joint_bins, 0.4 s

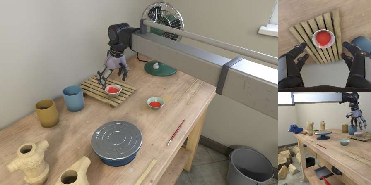R joints -32 305 316 2 -74 -90, 1037 626 984, 22 17 -96, -53 85 3, 97, tips 19 -56 147, 18 56 147, -18 56 146, -18 -56 147. Torso joints 891. Camera 223 650 1463, 81 -15 -56, -18 -98 1

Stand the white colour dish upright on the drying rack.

128 129 129 128 125 128 196 128 128 128 128 128 128 128 128 128 128 128 128 156
